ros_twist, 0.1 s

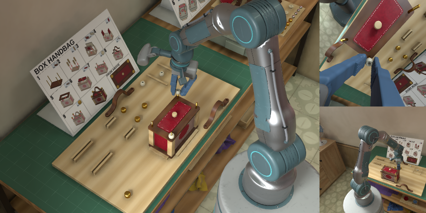R 486 -64 169, 8 4 -100, 83 55 9, 18. Camera -260 774 1404, 45 -46 -76, -71 -70 0

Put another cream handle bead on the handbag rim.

twist: {linear: {x: 0.000, y: 0.000, z: 0.000}, angular: {x: 0.00, y: 0.00, z: 0.00}}
gripper: {position: 0.000}
